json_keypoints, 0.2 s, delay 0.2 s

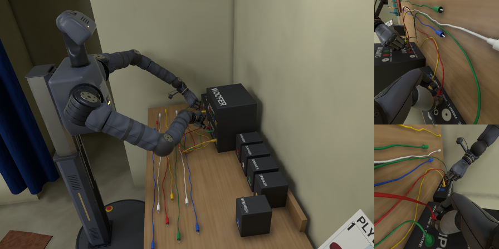R 582 143 68, 69 2 -72, -2 100 0, 0, tips 14 38 124, 17 59 126, 7 45 64, -10 42 57, -21 41 52. L 606 417 43, 72 12 -68, 3 98 20, 0, tips 15 -37 124, 16 -58 126, 7 -45 65, -10 -42 58, -22 -41 52. Base. Camera 335 -1157 915, 10 84 -53, 98 -16 -7
{"right": {"points": [499.4, 141.0, 154.5, 582.6, 133.2, 67.8, 582.1, 153.2, 67.8], "thumb": [14.5, 38.0, 124.2], "index": [16.6, 58.7, 126.4], "middle": [6.7, 44.7, 64.0], "ring": [-10.0, 42.5, 57.1], "little": [-21.3, 41.3, 52.1]}, "left": {"points": [519.3, 403.1, 124.8, 606.1, 427.1, 44.8, 605.5, 407.5, 40.8], "thumb": [15.0, -36.7, 123.8], "index": [16.2, -57.6, 125.6], "middle": [6.6, -45.2, 64.7], "ring": [-10.3, -41.9, 57.6], "little": [-21.6, -41.0, 52.3]}, "base": [0.0, 0.0, 0.000]}

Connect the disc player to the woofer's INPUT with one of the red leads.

{"right": {"points": [508.6, 137.5, 154.1, 591.8, 131.2, 67.3, 591.0, 151.2, 67.3], "thumb": [20.5, 75.0, 104.2], "index": [23.6, 20.7, 104.4], "middle": [6.7, 44.7, 63.9], "ring": [-10.0, 42.7, 56.5], "little": [-21.3, 41.1, 51.7]}, "left": {"points": [528.6, 405.7, 124.0, 616.4, 428.0, 44.6, 615.5, 408.4, 40.7], "thumb": [20.2, -71.5, 105.9], "index": [23.7, -22.9, 105.5], "middle": [6.6, -45.2, 62.5], "ring": [-10.3, -42.9, 55.6], "little": [-21.5, -41.8, 51.5]}, "base": [0.2, 0.0, 0.000]}
